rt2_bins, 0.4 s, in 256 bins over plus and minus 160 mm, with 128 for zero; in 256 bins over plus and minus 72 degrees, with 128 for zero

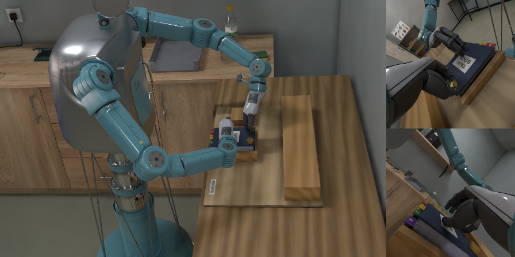R 421 -5 941, 0 71 -70, 0 70 71, 20, tips 15 30 124, 24 64 126, 6 65 125. L 510 41 933, 0 0 -100, 24 97 0, 12, tips 17 -32 125, 25 -61 126, 6 -58 125. Base. Camera 599 -1634 2138, -15 80 -58, 99 11 -10

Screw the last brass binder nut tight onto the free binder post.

0 128 128 128 128 128 128 144 128 128 128 128 128 128 128 128 128 128 130 127 128 128 128 254 127 128 127 128 128 128 128 128 128 128 128 128
